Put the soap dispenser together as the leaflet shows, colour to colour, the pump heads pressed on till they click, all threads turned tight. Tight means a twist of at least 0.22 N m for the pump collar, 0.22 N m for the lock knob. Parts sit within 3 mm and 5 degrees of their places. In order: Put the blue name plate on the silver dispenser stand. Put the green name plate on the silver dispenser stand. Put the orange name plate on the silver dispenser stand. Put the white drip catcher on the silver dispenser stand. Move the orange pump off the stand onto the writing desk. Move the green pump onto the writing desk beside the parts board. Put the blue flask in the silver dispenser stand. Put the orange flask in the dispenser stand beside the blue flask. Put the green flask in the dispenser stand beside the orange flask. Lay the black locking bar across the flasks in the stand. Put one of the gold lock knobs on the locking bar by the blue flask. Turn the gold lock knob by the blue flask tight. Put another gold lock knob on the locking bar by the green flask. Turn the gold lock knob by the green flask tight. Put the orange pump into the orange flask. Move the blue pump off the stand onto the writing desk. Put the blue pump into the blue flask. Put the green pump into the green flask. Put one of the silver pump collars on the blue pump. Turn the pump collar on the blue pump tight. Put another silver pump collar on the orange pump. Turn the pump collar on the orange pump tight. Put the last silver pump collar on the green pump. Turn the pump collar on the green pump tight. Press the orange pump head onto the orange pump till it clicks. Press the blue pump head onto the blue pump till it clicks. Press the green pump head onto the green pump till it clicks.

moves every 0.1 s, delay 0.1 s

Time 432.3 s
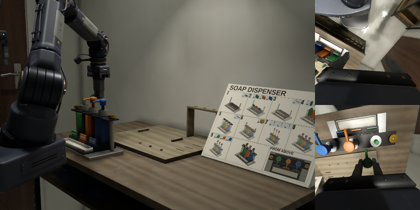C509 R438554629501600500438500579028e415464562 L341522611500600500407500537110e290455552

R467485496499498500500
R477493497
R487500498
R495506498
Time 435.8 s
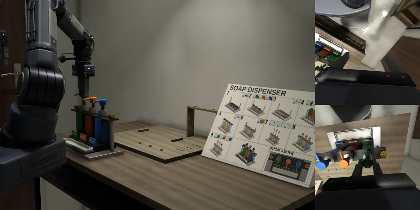C509 R425555627501600499437501578028e407462559 L341522611500600500407500537110e290455552

R500504498
hold
R501499499
hold
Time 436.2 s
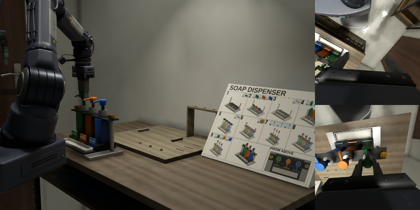C509 R425556627501600499437501578028e407462559 L341522611500600500407500537110e290455552

hold
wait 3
R500501499
R500504499
R500506498
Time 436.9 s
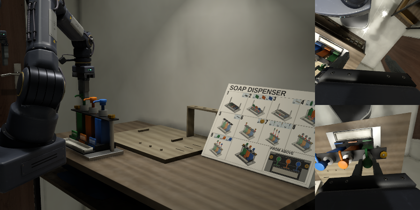C509 R425556627501600499437501578028e407463559 L341522611500600500407500537110e290455552

R500508498
R500510498
R500511498
R500513498
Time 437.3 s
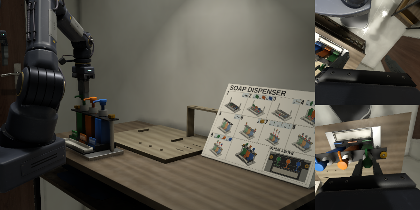C509 R425557627501600500437501578028e407463560 L341522611500600500407500537110e290455552

R500513498
hold
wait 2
R500509498
R500506498
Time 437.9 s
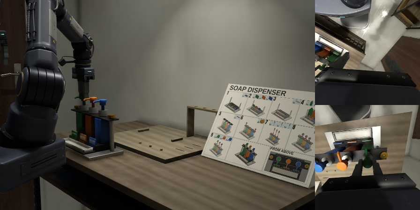C509 R425558627501600500437500578028e407463560 L341522610500600500407500537110e290455552

R500502498
R500500498
R500498499
hold
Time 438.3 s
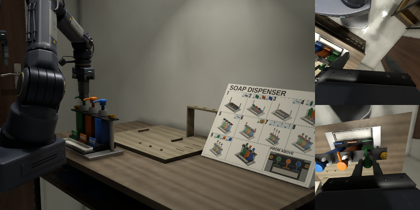C509 R425558627501600499437501578028e407463560 L341522611500600500407500537110e290455552

R500498499
hold
hold
hold
hold
R500499499
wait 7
R500499499500500500510
hold
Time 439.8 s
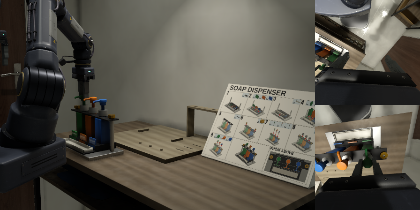C509 R425558627501600499437501578028e407463560 L341522611500600500407500537110e290455552

hold
hold
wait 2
R501495498
R501490498500500501540
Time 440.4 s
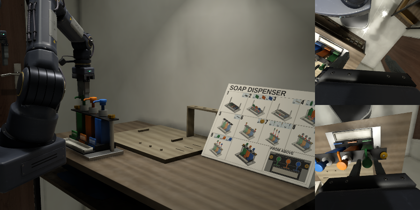C509 R425557627501600499437501578038e407463560 L341522611500600500407500537110e290455552

R500480496500500501540
R500472493500500500540
R499461485501500500540
R499457478501500500540
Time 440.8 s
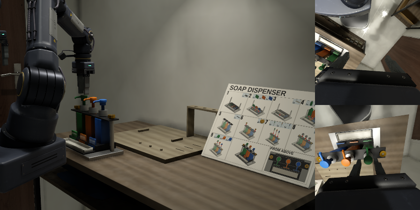C509 R425550626500600499437501578038e408460556 L341522611500600500407500537110e290455552

R499457473500500500540
R499461471500500500527
R499471476
R499481483
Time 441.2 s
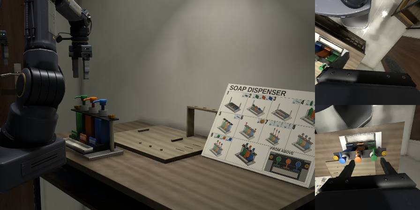C509 R425533616500600500437500578082e411453542 L341522611500600500407500537110e290455552

R499491491
hold
hold
hold
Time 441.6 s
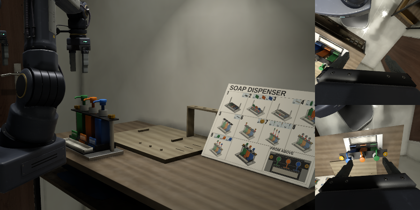C509 R424528612500600500437500578090e413451537 L341522611500600500407500537110e290455552

R501499499
hold
hold
hold
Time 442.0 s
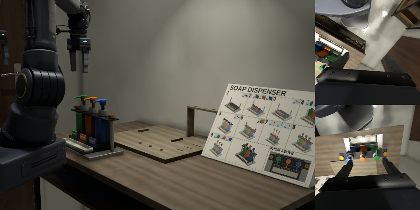C509 R424528612500600500437500578090e413451537 L341522611500600500407500537110e290455552

hold
hold
hold
hold
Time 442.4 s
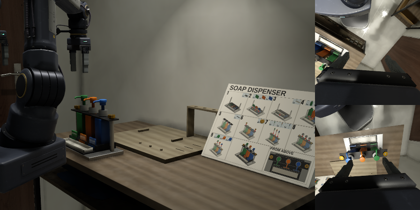C509 R424528612500600500437500578090e413451537 L341522611500600500407500537110e290455552

done
